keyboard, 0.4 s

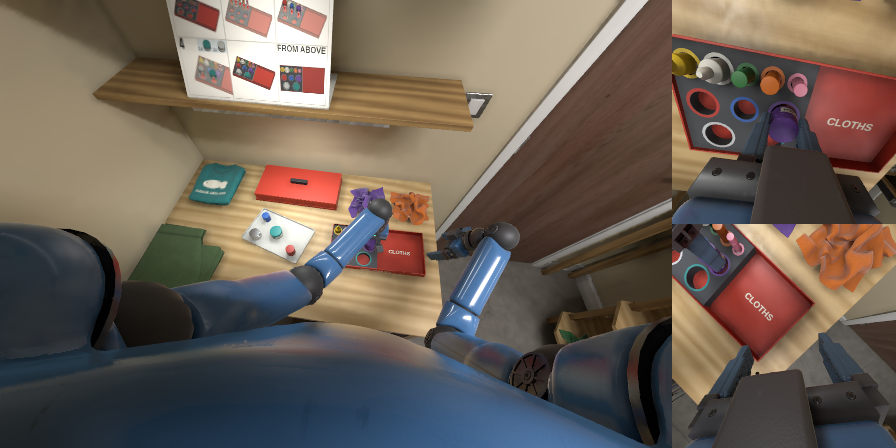R 367 729 335, -31 91 29, 68 0 73, 94. L 136 799 385, 0 100 0, 99 0 -13, 39. Base. Camera 856, 0 86 51, 100 0 0

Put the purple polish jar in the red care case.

L> f9 w1 x4
